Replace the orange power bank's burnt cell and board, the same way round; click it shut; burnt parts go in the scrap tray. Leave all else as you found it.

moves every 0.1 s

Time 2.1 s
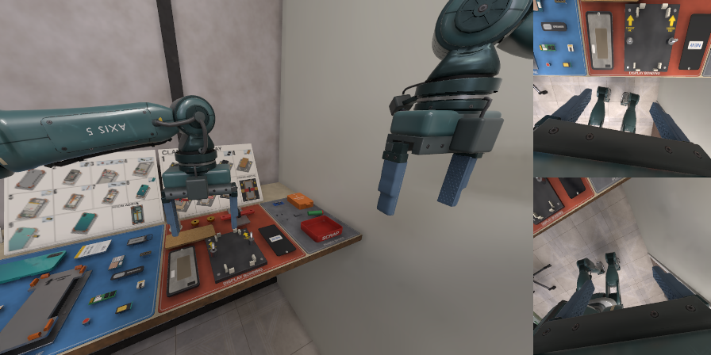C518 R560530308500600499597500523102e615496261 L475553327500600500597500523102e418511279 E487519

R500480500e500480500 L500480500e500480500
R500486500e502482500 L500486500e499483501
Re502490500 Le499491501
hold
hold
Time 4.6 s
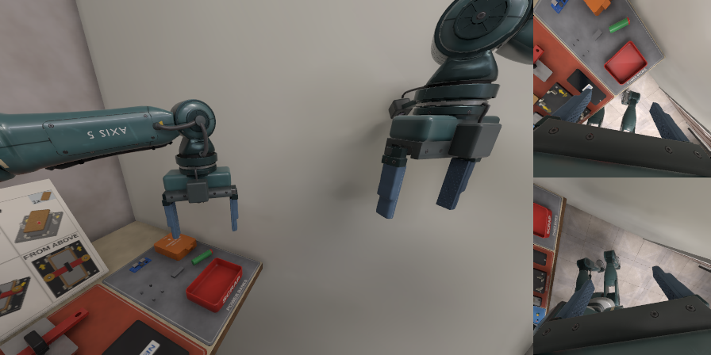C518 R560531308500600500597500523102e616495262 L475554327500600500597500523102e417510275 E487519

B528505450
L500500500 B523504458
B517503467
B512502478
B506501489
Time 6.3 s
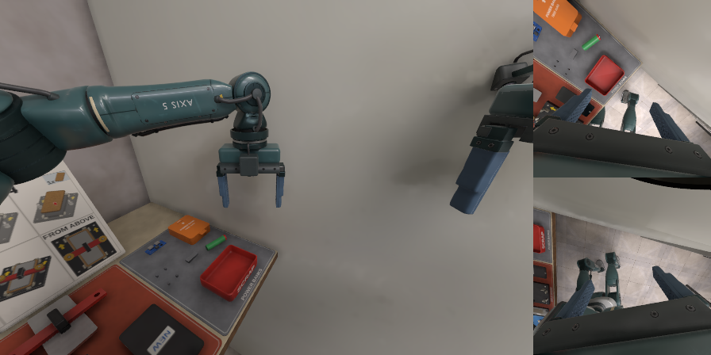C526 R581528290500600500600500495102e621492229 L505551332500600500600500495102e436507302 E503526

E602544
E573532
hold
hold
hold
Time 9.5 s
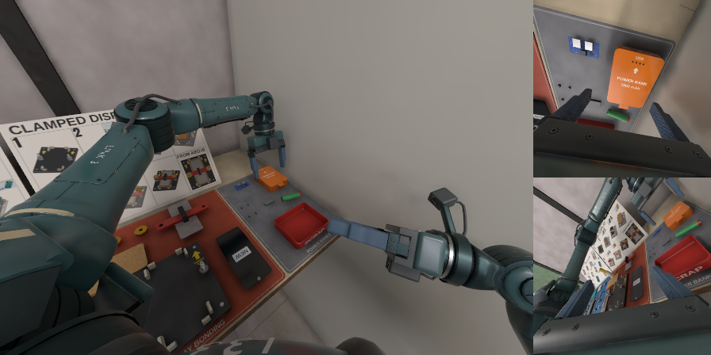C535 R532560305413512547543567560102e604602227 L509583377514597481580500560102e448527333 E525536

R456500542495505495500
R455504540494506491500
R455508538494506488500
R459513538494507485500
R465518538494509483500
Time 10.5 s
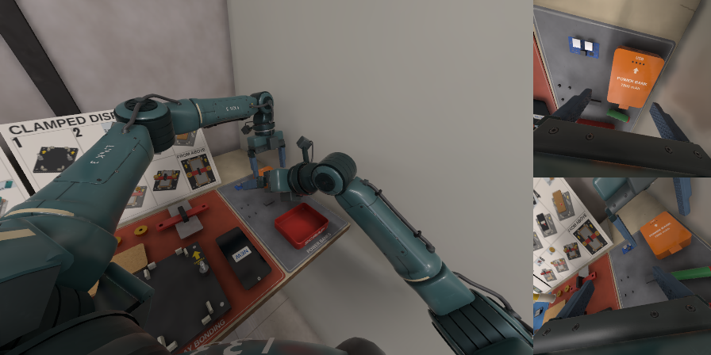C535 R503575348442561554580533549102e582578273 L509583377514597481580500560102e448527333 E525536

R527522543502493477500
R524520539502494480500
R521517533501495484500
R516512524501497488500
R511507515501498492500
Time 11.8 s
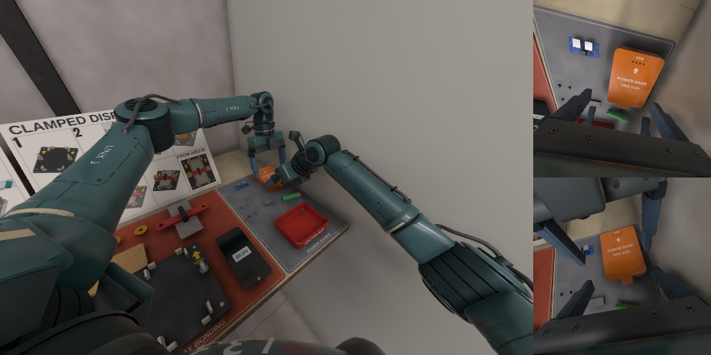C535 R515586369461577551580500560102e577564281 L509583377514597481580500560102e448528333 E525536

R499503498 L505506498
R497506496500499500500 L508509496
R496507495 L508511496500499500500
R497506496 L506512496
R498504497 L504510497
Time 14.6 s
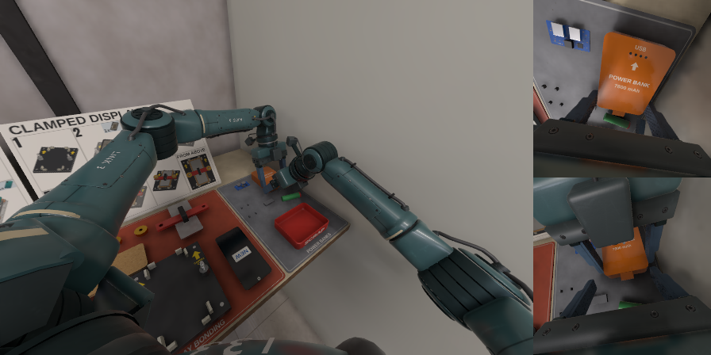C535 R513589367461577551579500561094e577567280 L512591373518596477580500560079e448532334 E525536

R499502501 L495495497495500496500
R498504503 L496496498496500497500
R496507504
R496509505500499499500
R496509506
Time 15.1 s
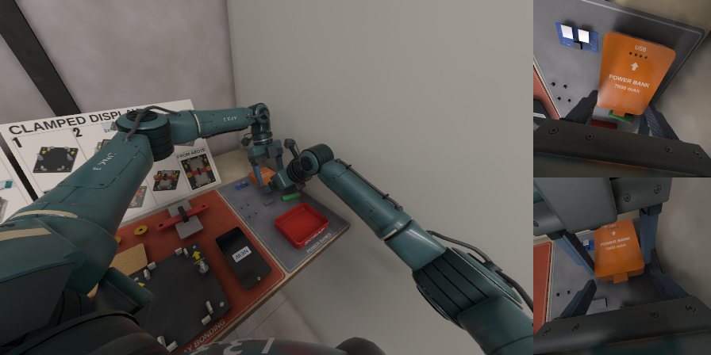C535 R512591368461577551579500561094e575567280 L510590373522593472579500561079e446533334 E525536

R496507505500500500500
R497505504
R498503503
R499502501
hold
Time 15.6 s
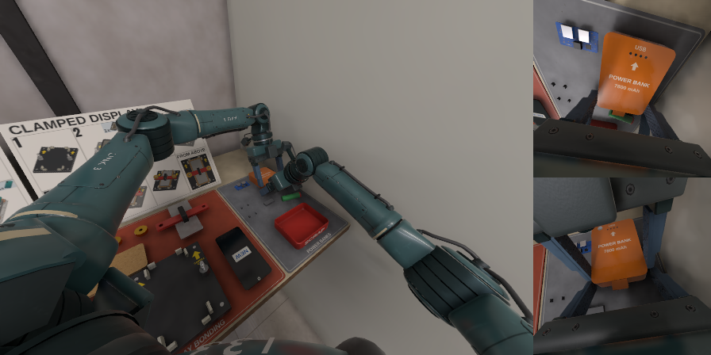C535 R510595370461577551579500561094e572567281 L510590373521594472579500561079e446533334 E525536

R500500500500500500473
R500500500
hold
hold
hold
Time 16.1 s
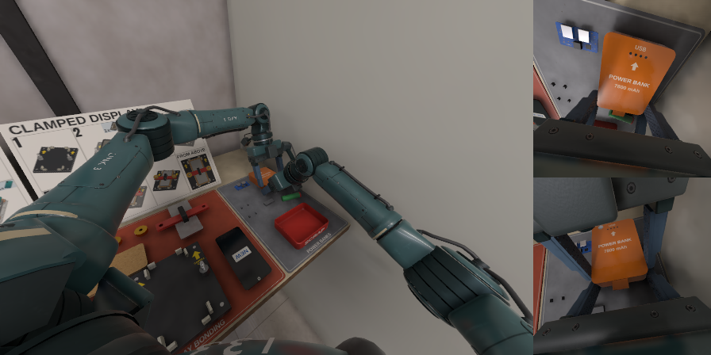C535 R510595370461577551579500561079e572567281 L510590373521594472579500561079e446533334 E525536

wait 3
L500498500
R500501500 L500496500
L499493500
L499491500
L500489501
L500486501
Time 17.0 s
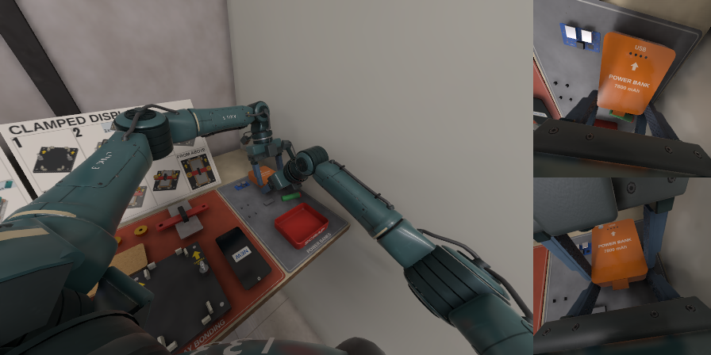C535 R510593370460576551579500562079e572567281 L510588373521594472579500561079e446532334 E525536

L500483501
L498488501
L498491501
L499493501
hold
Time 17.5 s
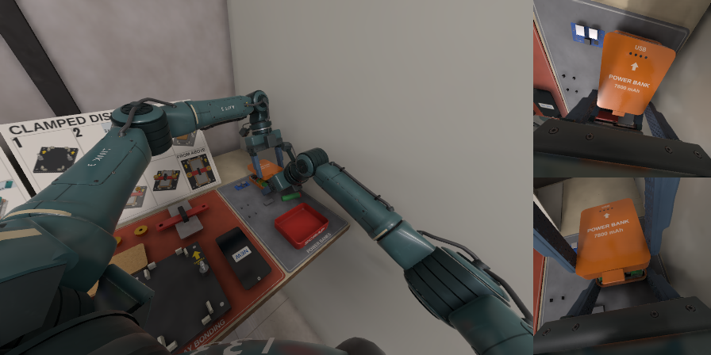C535 R510595370461576551579500561079e572567280 L509581373522593472579500561079e446529333 E525536

hold
hold
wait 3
L499501500
hold
hold
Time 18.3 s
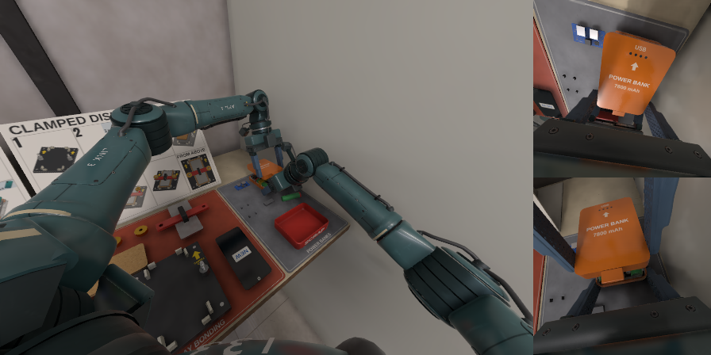C535 R510595370461577551579500561079e572567280 L509581373522593472579500561079e446529333 E525536

hold
L498499504500494500500
L494499510501486500500e491496498
L488498517501475501500e485493496
R500501500500500500510 L483498522501466502500
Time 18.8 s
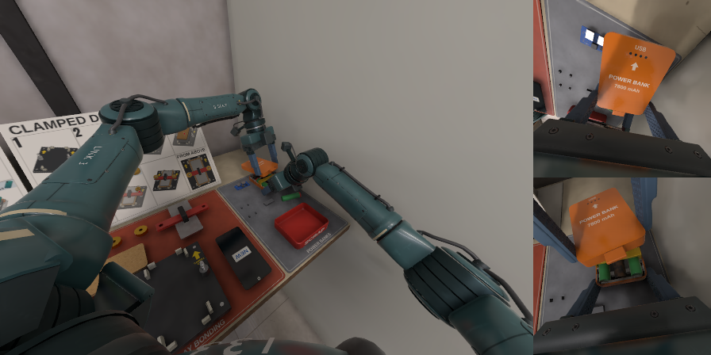C535 R510595370461576551579500561079e572567280 L505580379527594480559500581079e443528333 E525536

R500501500500500500507 L481498526502461503500
R500500500 L479500528502459503500
L478501529501458503500
R500500500500500499508 L477504529500458503500
R499500501 L478507528500458504500
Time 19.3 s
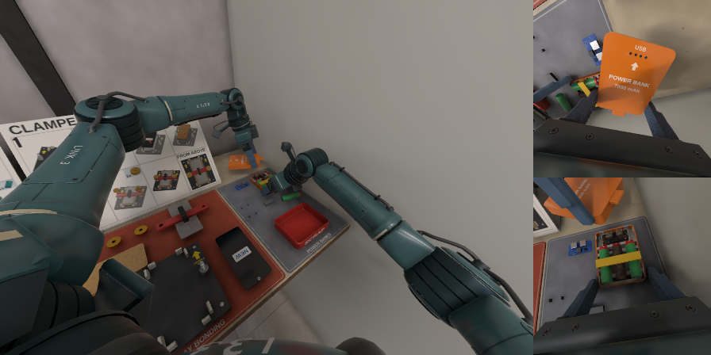C535 R510595370461577551579499561087e572567280 L495581393529596502492500600079e435526330 E525536

R499499502 L478509526499458504500
R497498503 L481512521499464502500e503497501
R497498505500501501500 L485516516500473502500
R496497505 L492519509500486501500
R496497505 L497521504
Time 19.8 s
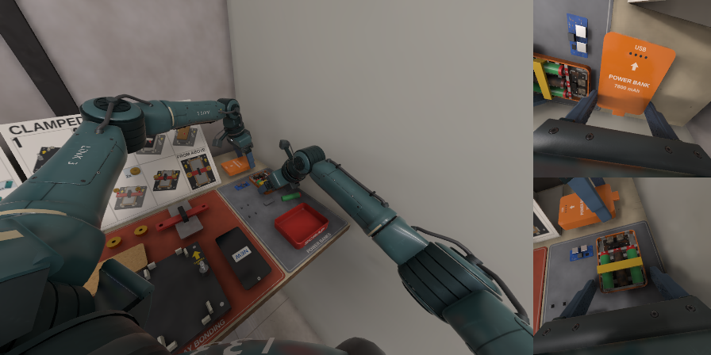C535 R508594372461576551579500561094e569566281 L485590403520597515439500579079e436527331 E525536

R497498504 L500519501500499500500
R499499502 L501515500
L501510500
L500506500500501500515
hold
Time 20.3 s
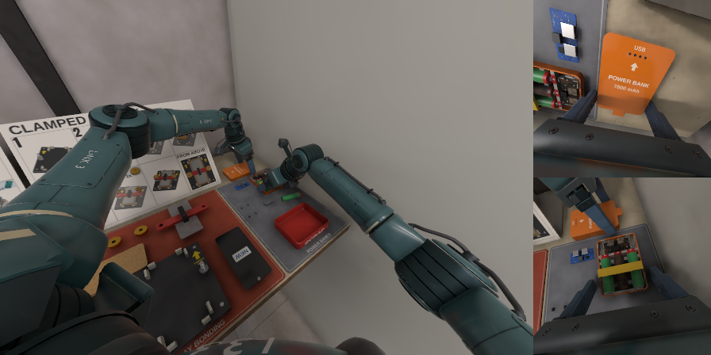C535 R508593373461576551579500561094e568565282 L485596403519597515439500579088e436530331 E525536

L500501500500500500500
hold
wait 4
L500499499
hold
L500499500
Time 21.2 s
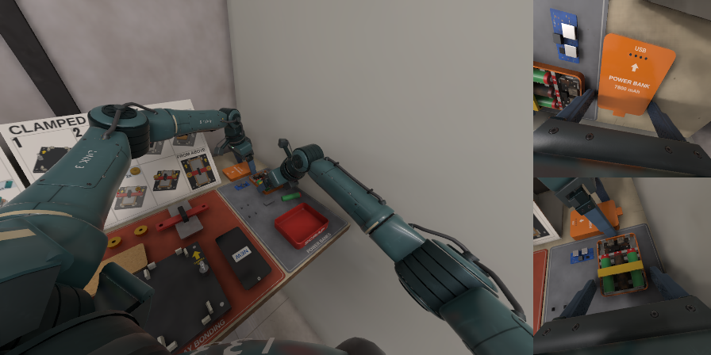C535 R508593373461576551579500561094e568565282 L485596403519597515439500579094e436530331 E525536

hold
hold
L500496500
L500492500
L500485500
L500481499500500500493
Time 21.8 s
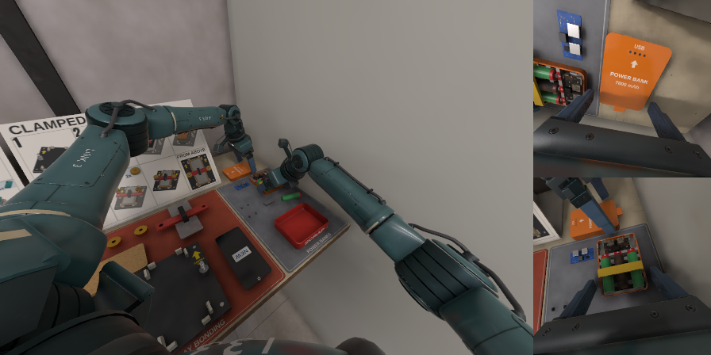C535 R508593373461576551579500561094e568565282 L486592403519597515439500579094e436528331 E525536

L501479497500501500500
L503481494500505500500
L507486488500519500500
L510490482500533500500
L512493478500538499500
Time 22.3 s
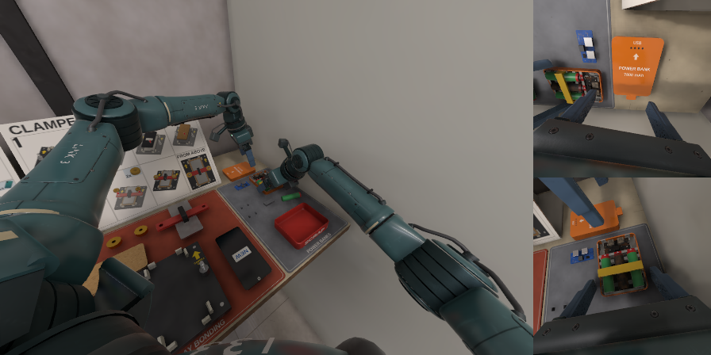C535 R508593373461576551579500561094e568565282 L488583398523597509463500593087e434525330 E525536

L513496476500538499500
L514498477500538499500
L516499479499538499500e511499503
L519501481499538499500e517501505
L520503483500538499500e520504506
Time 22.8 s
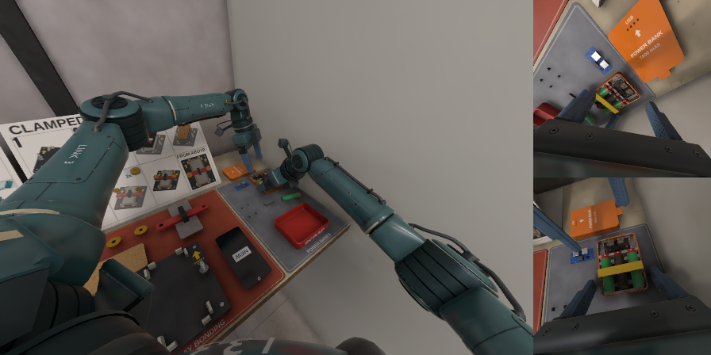C535 R508593373461576551579500561094e568565282 L497582386525596491535500594087e438526331 E525536

L519505484500537499500
L518504485499534499500
L513503489499525500500
L508502493500516500500
L504501497500508500500
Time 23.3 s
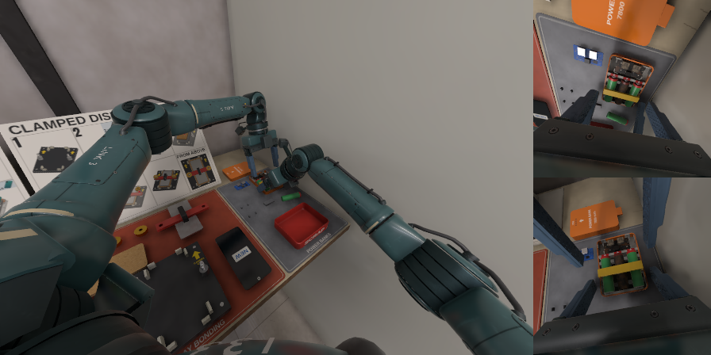C535 R508593373461576551579500561094e568565282 L505584379517596478578500562087e447528333 E525536

L501501499
L500500500500500500500
L500500500
hold
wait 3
R499501501 L500506499
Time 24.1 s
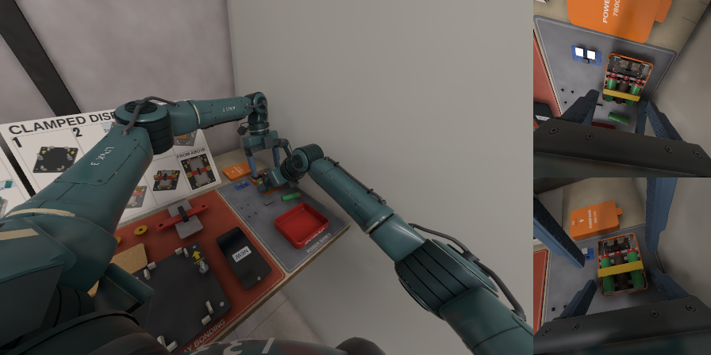C535 R508593373461576551579500561094e568565282 L505584379517596478579500561087e448529333 E525536

R499502502500501500500 L501511498500501500500
R499502502 L502515498
R499502502500501500473 L503515498
L502512498
R500501500 L501507498
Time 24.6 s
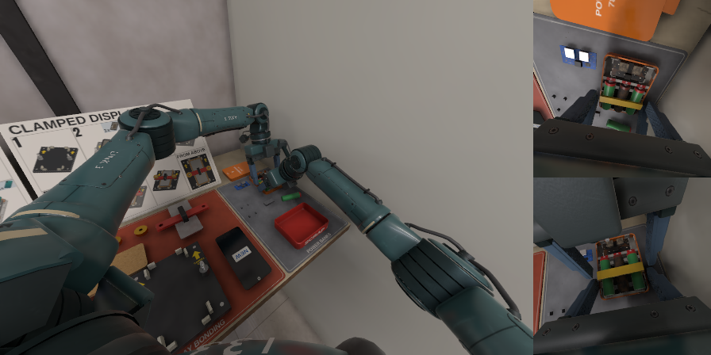C535 R507594374461576552580500560080e567565282 L506591377516596478580500560087e448532334 E525536

L500503499
hold
hold
L500500500500501500475
hold
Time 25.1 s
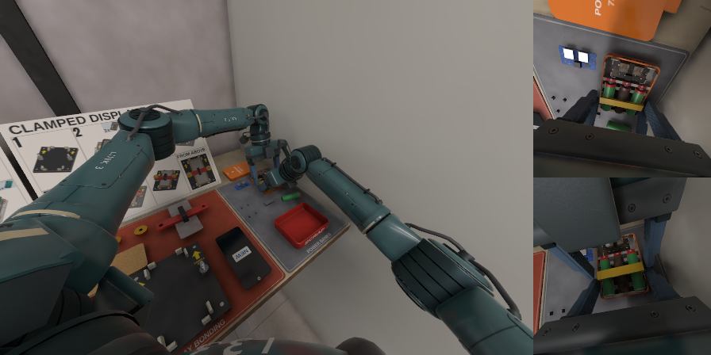C535 R507594374461576552580500560079e567565282 L506592377516596478580500559079e447532334 E525536

hold
hold
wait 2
R501507500
R501513500
R501519500 L500498500
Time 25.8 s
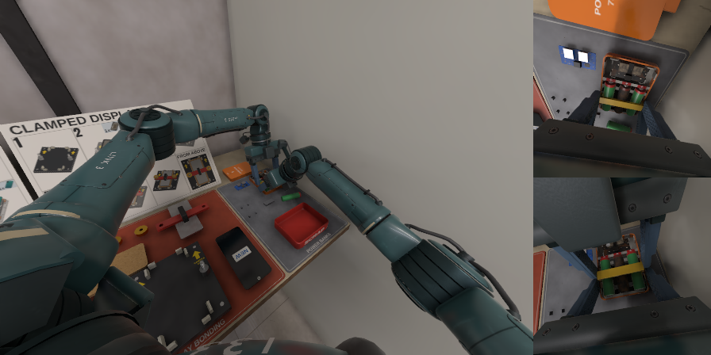C535 R507594374461576552580500560079e567565282 L506592378516596478580500560074e447532334 E525536

R501523500 L500496501
R501524500 L501492501
L501488501
L500491501
L500493502
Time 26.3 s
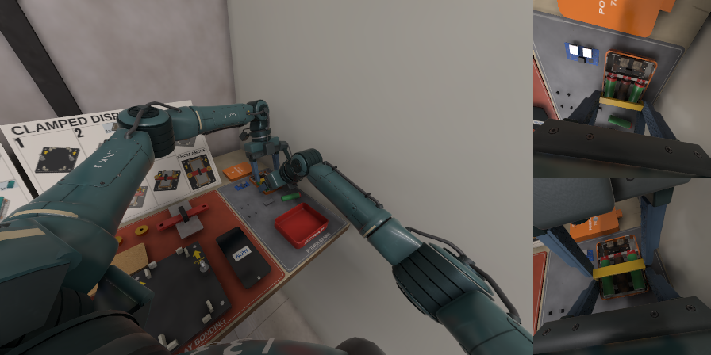C535 R507595375460574554580500560079e567567282 L507588378516596478580500559074e447531335 E525536

L500493502
R501523500 L500493502
R501519500 L500495502
R501514500 L500497503
R501508500 L500499502
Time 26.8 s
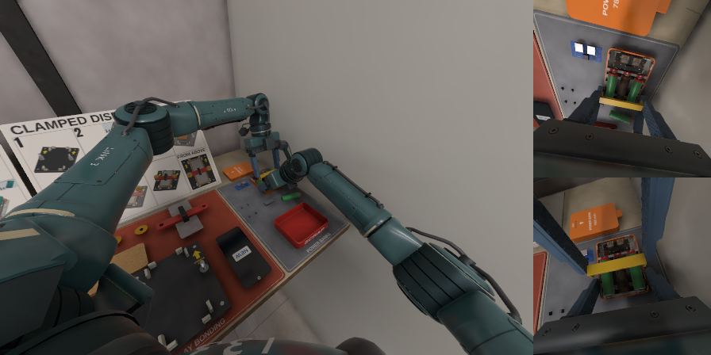C535 R507594375460574554580500560079e568566282 L507584378516596478580500560074e448529334 E525536

R501504500 L500500501
R501503500
hold
hold
R501503500498500498513 L494499505500496500500
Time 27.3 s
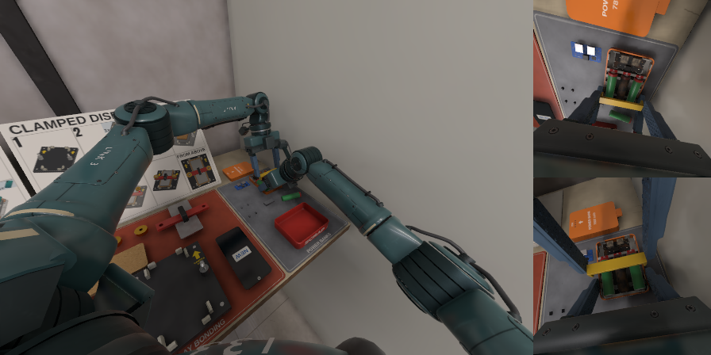C535 R507594374460575553580500560079e567566282 L507584377516596478580500559074e448529334 E525536

L486498510500491500500
L474496517500484500500
L465494523500478500500
R499497499 L459496527500475499500e480497496
R499493498 L458501528500474500500
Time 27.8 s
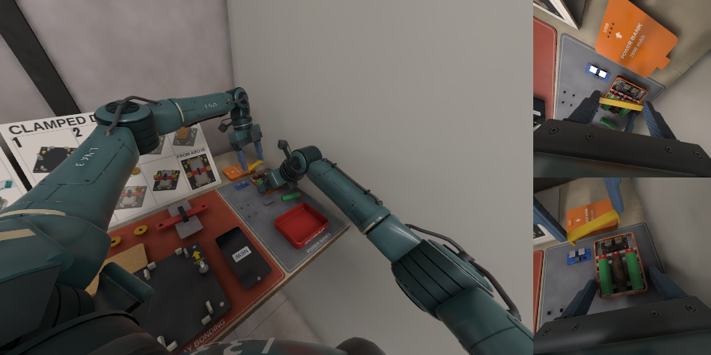C535 R508595374462577552580500560092e567565282 L491582387523596484557500582074e439528332 E525536

R501486498500500500500 L463507526500475500500
R502482498499501501460 L470513521500479500500
R502482498498506505460 L481515513501488500500
R502486499496512509460 L491516505
R502493501492520515460 L497514502
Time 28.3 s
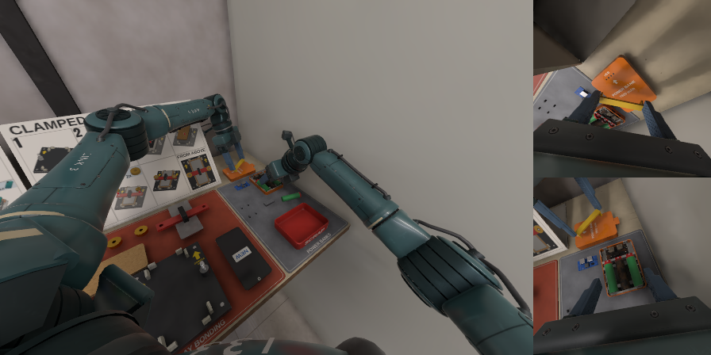C535 R509587373461576552585508552069e569563282 L478588397527596492530500596074e435532331 E525536

R501497503489527521460 L499511501
R501498503489529523460 L501508500
R502499503489529522460e499509497 L501505500500500500511
R502499503489529522460
R502500504489529522467
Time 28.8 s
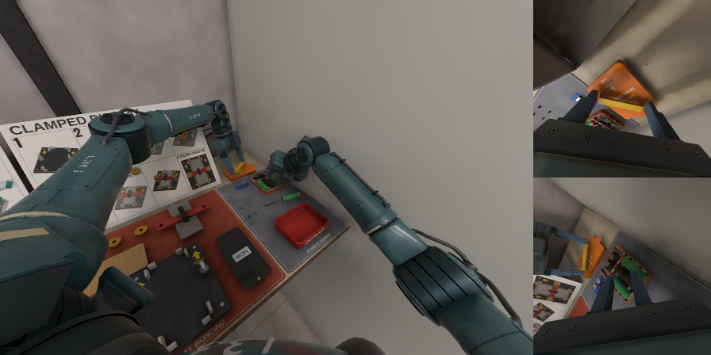C535 R510585375460571558587550498024e568568281 L477592397527596492530500596085e435534332 E525536

R501499503489529522500
R502499503489528522500
R502500503489527521500e500502499
R502500503490526519500
R502499502493520515500
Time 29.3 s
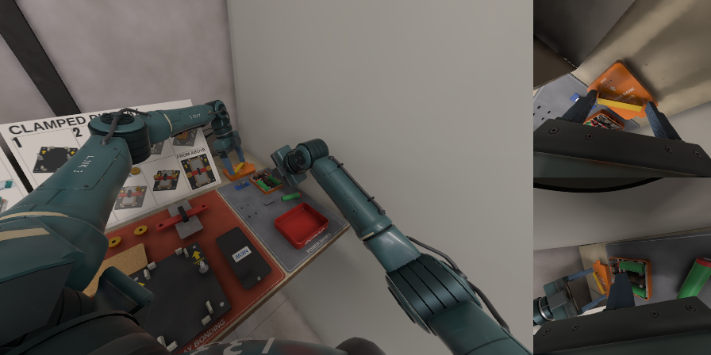C535 R511584376464569563546572448000e565571280 L477592397527596492530500596085e435533331 E525536

R500500501495512510500e501500499
R500500501498506505500
hold
R500500500500500500500
hold
hold
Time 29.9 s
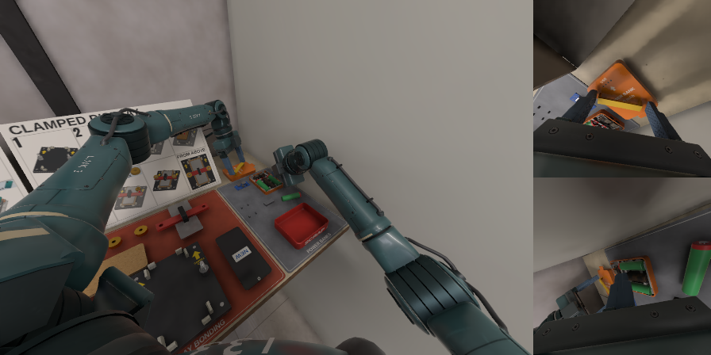C535 R511584377465568564533573440000e565571280 L477592397527596492530500596085e435533331 E525536

R500501500 L500497500
R501501501 L500492500
R502502501 L501485499
R503503502 L503480497500498500487
R503504502 L511481491499490499500
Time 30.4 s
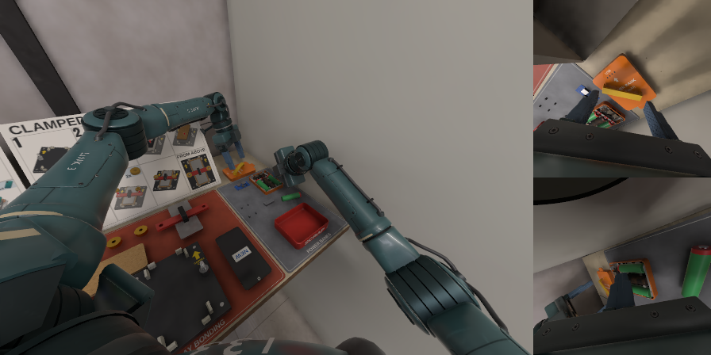C535 R512586377465568564533573440000e565571280 L478585396527596493526500596074e434531331 E525536

R503504502 L520484485499481498500
R503504502 L529489478500472497500e476487489
R503504502 L536494473500466496500e477486488
R502503501 L539499471500463495500
R502502501 L538503471501463495500
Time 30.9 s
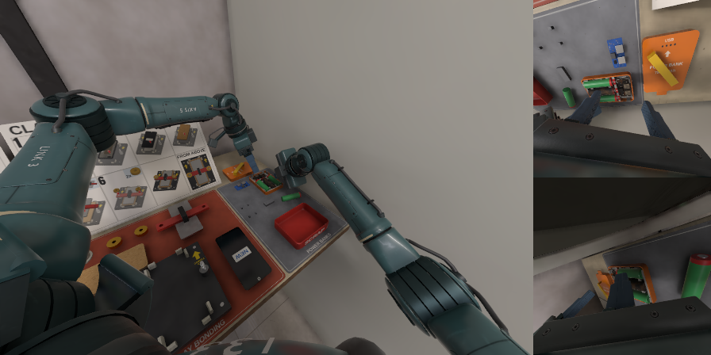C535 R513588378465568564533573440000e566572279 L496581383533594512468499595072e424524326 E525536

L532508474501467495500
L525510480501474496500
L515510488500485498500
L507508495
L501505498500499500500
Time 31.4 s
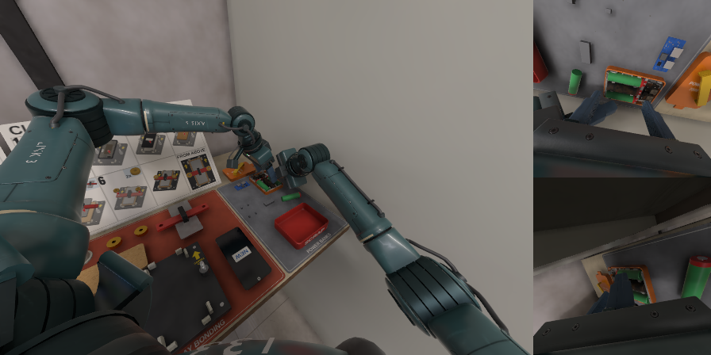C535 R513588378465568564533573440000e566572279 L506586375531592523440500580072e424522325 E525536

hold
L500500500
hold
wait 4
R499502500 L501505501
R499505500500499500500 L502510502
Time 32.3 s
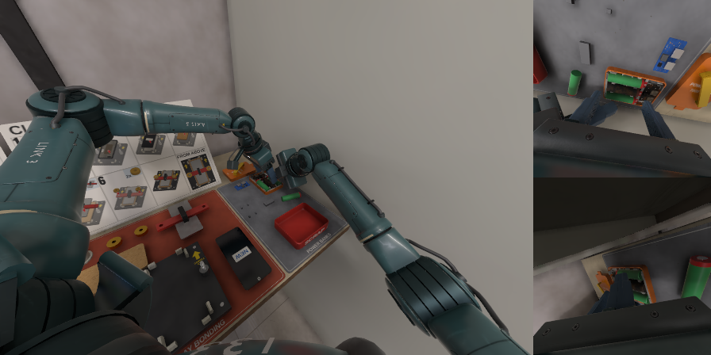C535 R513588379465568564533573440000e566572279 L506587375531592523440500580072e424522326 E525536

R499507500 L503513503
R499506499 L503514503
R499504499 L503511502
R500503500 L502507502
L501503501
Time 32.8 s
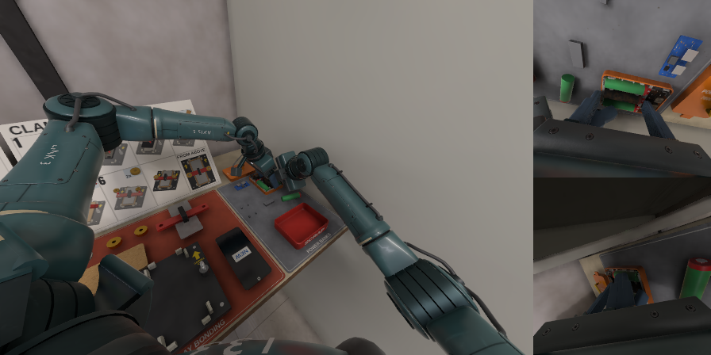C535 R513590378464568564533573441000e565573279 L508593377531592523440500580072e427525327 E525536

hold
L500500501500500500480
hold
hold
hold
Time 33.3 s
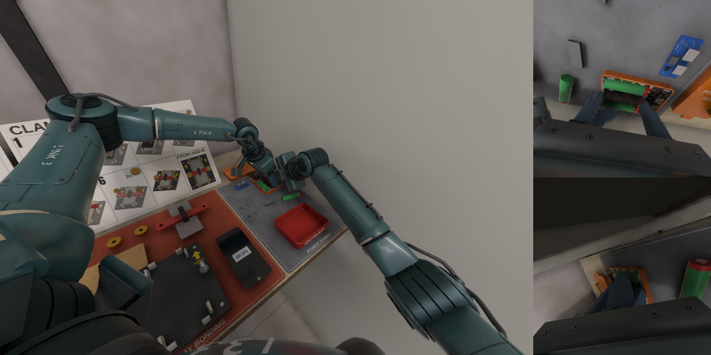C535 R513590378464568564533573441000e565573279 L508593377531592523440500580064e427525327 E525536

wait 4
L500501501
hold
hold
R500509500
R500516500
R500521500 L499499501
R500526500 L499496501
R500527500 L499492500e499494498
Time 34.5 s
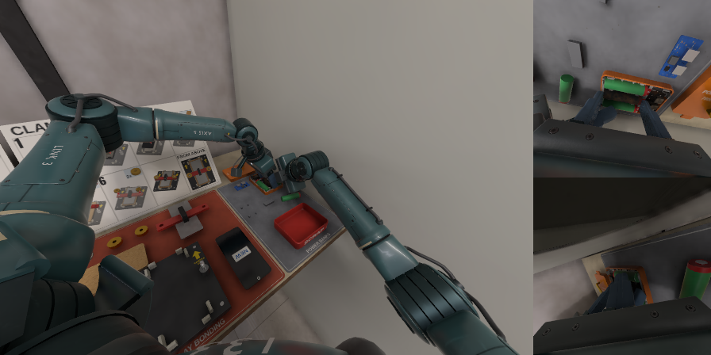C535 R512590379464565567532576443000e566575279 L507593377531592524440500580064e427525328 E525536

L499488500e498492497
L499486500
R500526500 L497489500
R500522500 L497493501
R500516500 L498495501
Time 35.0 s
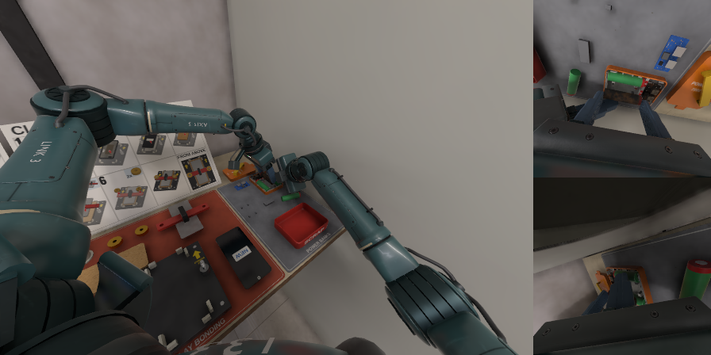C535 R513590379464565567532576444000e566575279 L506586376531592524440499580064e425522327 E525536

R500511500 L500498501499500500500
R500507500 L500500501
R500506500497500499500
hold
hold
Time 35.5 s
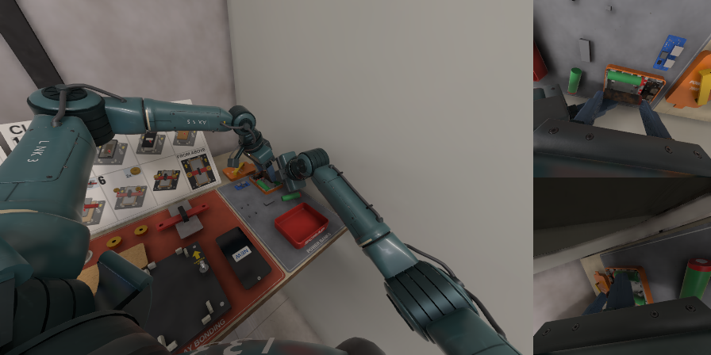C535 R513590379464567565533574441000e565574279 L506585376531592523440500580064e425521326 E525536

R501502498
R502496496
R505488491e511498500
R509480486
R515482477501499501500
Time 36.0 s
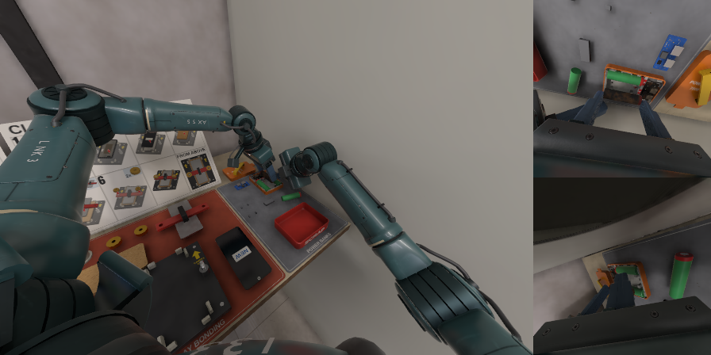C535 R516584373464568564533573441000e570574278 L506585376531592523440500580064e425521326 E525536

R520488469503498502500
R525494462504498503500
R529498456504497503500
R530499454505497503500 L500497499
R530499454505497503500 L500494495500501500500
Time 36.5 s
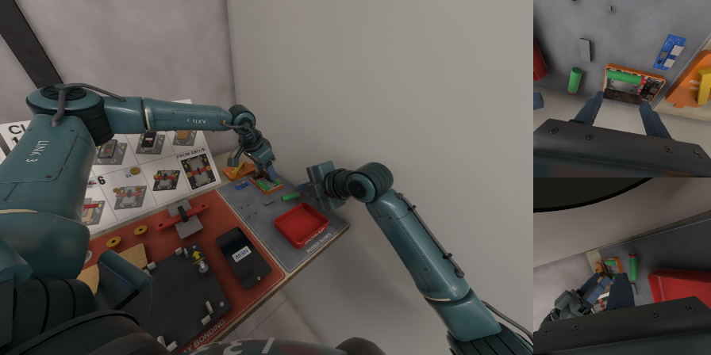C535 R531581350458560568532580449000e588588263 L506584375531592523440500580064e425521325 E525536

R530499454504497503500e535518458 L500492484499508502500
R531500454504497503500e535514454 L499491473498515504500
R531500454505497503500 L498492461497522505500
R530499454505497504540 L498495452497528506500
R530498453504497504540 L498497449498530507500
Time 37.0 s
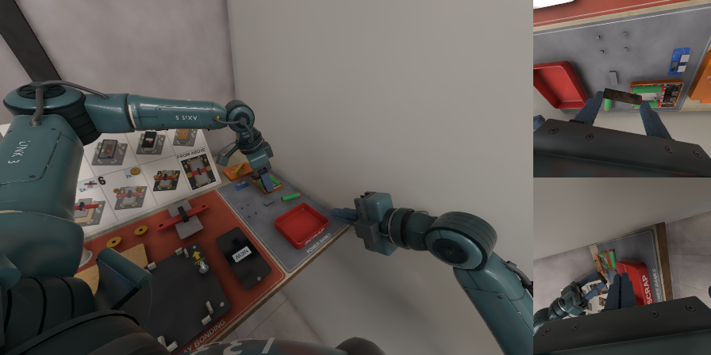C535 R548580325451551571529586458006e606596237 L506581356529595508475499597064e421520323 E525536

R531499454504497503540 L498497449498530508500e498494497
R530499456505497503540 L502497452499530508500e506491500
R527499459505497503500 L510499457500530508500
R520499469503498502500 L522501466501531508500
R513499481502498501500 L532503474502532508500
